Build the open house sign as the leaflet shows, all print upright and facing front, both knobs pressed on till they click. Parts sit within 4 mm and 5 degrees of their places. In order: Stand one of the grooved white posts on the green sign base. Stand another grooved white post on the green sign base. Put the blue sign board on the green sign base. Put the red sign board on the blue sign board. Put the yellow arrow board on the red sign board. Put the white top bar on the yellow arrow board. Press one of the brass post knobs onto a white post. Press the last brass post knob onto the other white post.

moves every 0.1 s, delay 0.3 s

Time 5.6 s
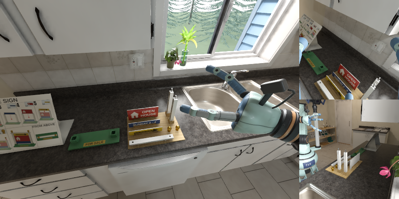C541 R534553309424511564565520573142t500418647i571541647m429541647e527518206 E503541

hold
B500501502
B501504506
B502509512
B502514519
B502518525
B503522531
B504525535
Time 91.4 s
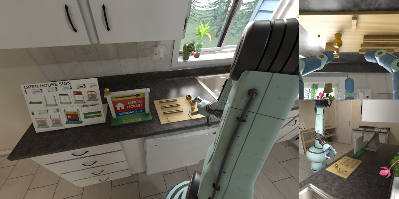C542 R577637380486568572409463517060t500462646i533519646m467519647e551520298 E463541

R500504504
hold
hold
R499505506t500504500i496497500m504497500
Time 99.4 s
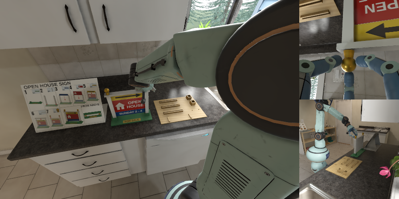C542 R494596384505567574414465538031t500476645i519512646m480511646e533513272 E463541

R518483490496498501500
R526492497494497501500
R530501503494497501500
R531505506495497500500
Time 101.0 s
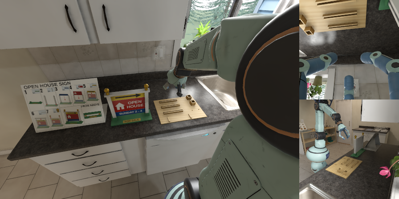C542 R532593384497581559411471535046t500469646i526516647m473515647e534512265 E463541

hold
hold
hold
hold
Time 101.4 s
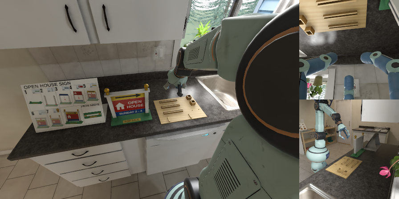C542 R532593384497581559411471535046t500469646i526516647m473515647e534512265 E463541

hold
hold
hold
hold
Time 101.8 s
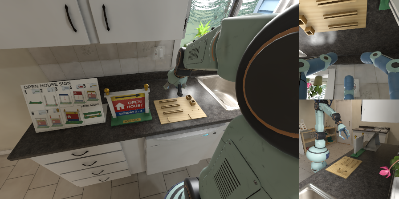C542 R532593384497581559411471535046t500469646i526516647m473515647e534512265 E463541

hold
hold
hold
hold
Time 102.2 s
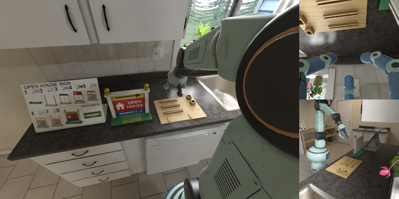C542 R532593384497581559411471535046t500469646i526516647m473515647e534512265 E463541

done
